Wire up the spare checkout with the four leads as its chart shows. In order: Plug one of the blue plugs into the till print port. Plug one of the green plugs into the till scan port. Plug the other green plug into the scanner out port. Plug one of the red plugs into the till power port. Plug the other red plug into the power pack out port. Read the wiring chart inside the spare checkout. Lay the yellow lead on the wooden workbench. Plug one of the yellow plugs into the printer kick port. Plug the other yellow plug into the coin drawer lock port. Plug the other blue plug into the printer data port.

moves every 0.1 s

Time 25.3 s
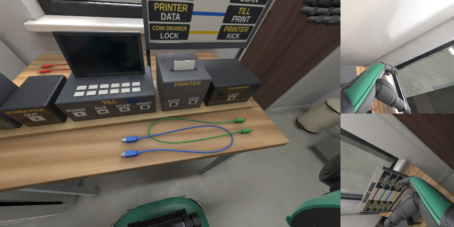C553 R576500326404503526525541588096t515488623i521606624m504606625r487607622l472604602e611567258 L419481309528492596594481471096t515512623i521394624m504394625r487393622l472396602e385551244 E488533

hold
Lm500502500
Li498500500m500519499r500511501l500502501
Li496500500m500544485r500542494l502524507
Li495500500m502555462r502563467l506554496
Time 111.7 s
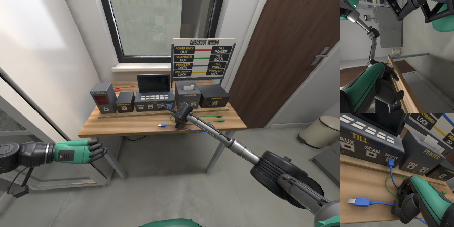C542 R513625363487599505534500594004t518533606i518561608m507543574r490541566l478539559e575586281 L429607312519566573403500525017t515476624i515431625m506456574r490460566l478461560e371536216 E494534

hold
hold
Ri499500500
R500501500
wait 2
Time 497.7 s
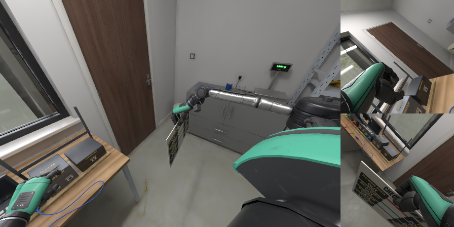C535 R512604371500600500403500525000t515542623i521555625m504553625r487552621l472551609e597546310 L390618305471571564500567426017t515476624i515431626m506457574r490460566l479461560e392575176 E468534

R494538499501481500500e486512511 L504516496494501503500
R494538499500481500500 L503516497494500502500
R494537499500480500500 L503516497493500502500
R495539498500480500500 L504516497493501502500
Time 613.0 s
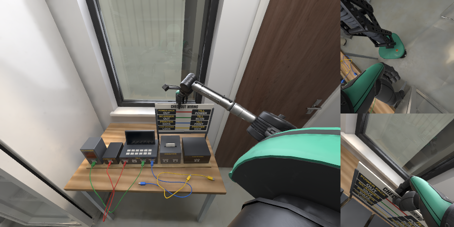C535 R514591400500600505490495599000t515542624i521554625m505553626r488553621l473553609e580564319 L360625256451585520421447531030t515476624i521431625m504430625r488430622l472428609e382554180 E468534

R500503500
R500504500
R500503500
R500504499
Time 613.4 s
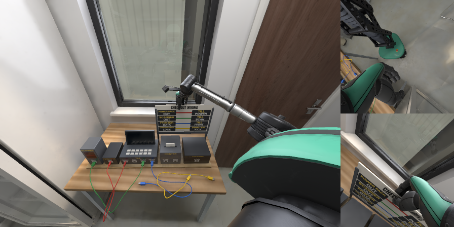C535 R514592400500600505490495599000t515542624i521554625m505553626r488552621l473553609e580564318 L360625256451585520421447531030t515476624i521431625m504430625r488430622l472428609e382554180 E468534

R500504500
R500499500
hold
hold
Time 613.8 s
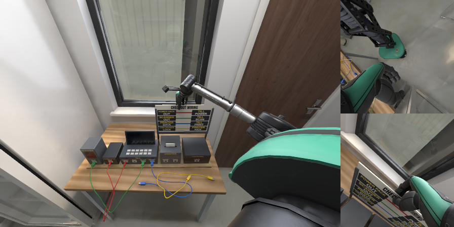C535 R514592400501600505490495599000t515542624i521554625m505553625r488552621l473553609e580564318 L360625256451585520421447531030t515476624i521431625m504430625r488430622l472428609e382554180 E468534

R500500500
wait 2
Rt503526488i499482491m500492495
Rt501510496i499493497m500497498r500499500
Rt500499500i501500500m500501500r500501500
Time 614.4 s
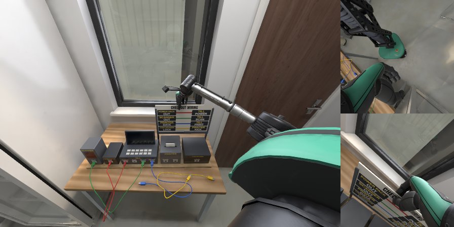C535 R514593400500600505490495599000t515541624i518554625m505554625r488553621l473553609e580564318 L360625256451585520421447531030t515476624i521431625m504430625r488430622l472428609e382554180 E468534

Rt500499500i503501500l500502500
Rt500499500i501502500m500502500r500502500l500503500
Rt500499500i500502500m500502500r500503500l500503500
Rt500495500i500505500m500505500r500506500l500506500
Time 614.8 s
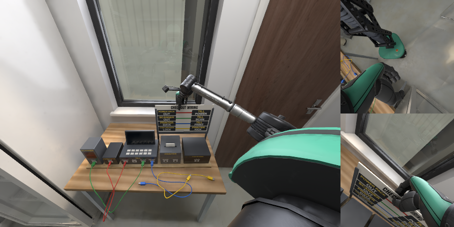C535 R514592400500600505490495599003t515539625i521557625m505556625r488555621l473556609e580564318 L360625256451585520421447531030t515476624i521431625m504430625r488430622l472428609e382554180 E468534

Rt500489500i500510500m500510500r500508500l499510501
Rt500486500i500512500m500512500r500513500l500510501
Ri500508500r500510500l500509500
Rr500507500l500507500
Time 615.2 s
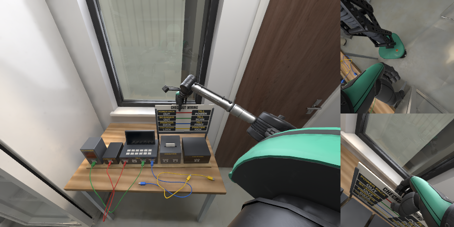C535 R514592400500600505490495599027t515526625i521569625m505568625r488567621l473567609e580564318 L360625256451585520421447531030t515476624i521431625m504430625r488430622l472428609e382554180 E468534

Rm499502500
hold
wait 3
R500499499
hold
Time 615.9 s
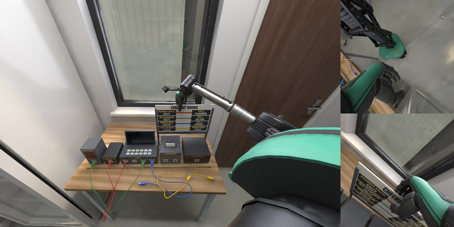C535 R514592400500600505490495599030t515524625i521569625m504570625r488570621l472571609e580564318 L360625256451585520421447531030t515476624i521431625m504430625r488430622l472428609e382554180 E468534

hold
R500499500
R500498500
R500493500
R500486500
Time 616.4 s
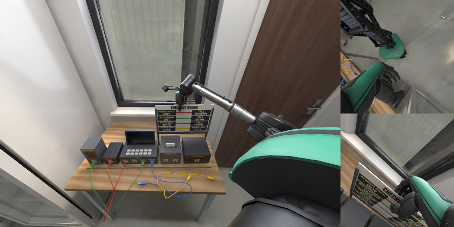C535 R514591399500600505490495599030t515524625i521569625m504570625r488570621l472571609e580564318 L360625256451585520421447531030t515476624i521431625m504430625r488430622l472428609e382554180 E468534

R500476500
R500470499501500500500
R502468492504500500500
R505470483507500500500
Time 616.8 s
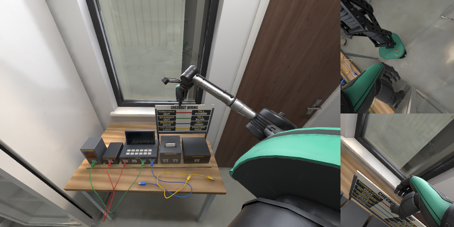C535 R514581399500600507490493599030t515524625i521569625m504570626r488570621l472571609e580561319 L360625256451585520421447531030t515476624i521431625m504430625r488430622l472428609e382554180 E468534

R507473477510500499500
R507476476510500500500
R505485483507500500500
R502494493
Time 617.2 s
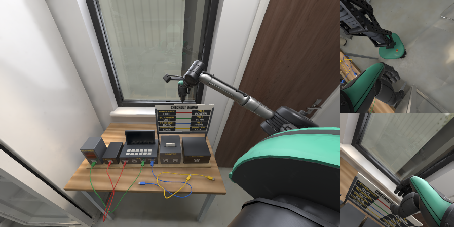C535 R516571391501598520490480597030t515524625i521569625m504570625r488570621l472571609e588557316 L360625256451585520421447531030t515476624i521431625m504430625r488430622l472428609e382554180 E468534

hold
hold
hold
hold
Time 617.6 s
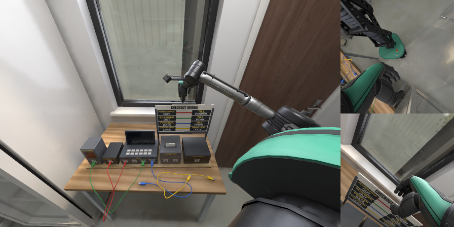C535 R516571391501598520490480597030t515524625i521569625m504570625r488570621l472571609e588557315 L360625256451585520421447531030t515476624i521431625m504430625r488430622l472428609e382554179 E468534

B497499494
B492498481
B486497466
B480496452
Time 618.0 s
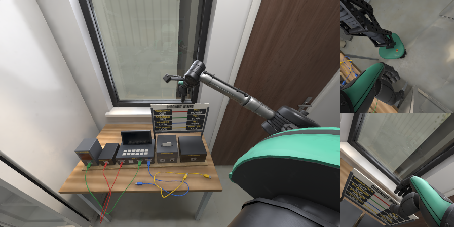C535 R517572391501598520490480598030t515524625i521569625m504570625r488570621l472571609e589557315 L360626256451585520421447531030t515476624i521431625m504430625r488430622l472428609e383553179 E468534

B475495440
B470495430
B468495424
B466495420
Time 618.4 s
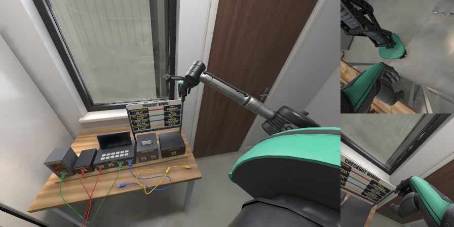C535 R516572391501598520490480597030t515524625i521569625m504570625r488570621l472571609e588557315 L360625256451585520421447531030t515476624i521431625m504430625r488430622l472428609e381554179 E468534

B467495420
B468495423
B471495429
B474495438
